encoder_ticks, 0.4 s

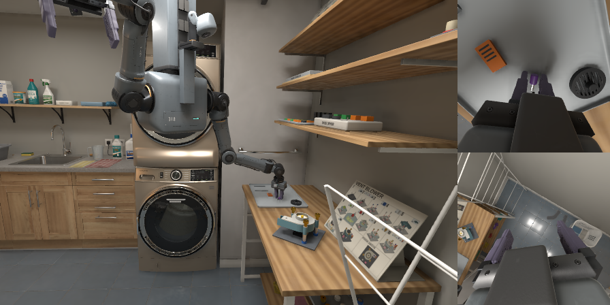R joints 152 -2 114 79 75 40 -165, 508 -500 1645, 43 0 -90, 0 -100 0, 94. L joints -7 14 58 70 -14 -69 58, 191 693 913, -4 21 -98, 98 18 0, 26. Torso joints 779. Base. Camera 1054 -633 1515, -71 68 -19, 69 72 3
3782,2031,3343,2949,2906,2506,168,94,1970,2212,2703,2845,1883,1262,2704,26,779,0,0,2048

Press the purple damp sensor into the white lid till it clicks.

3782,2031,3343,2949,2906,2506,168,94,2122,2359,2915,2543,1756,1128,2588,26,779,0,0,2048
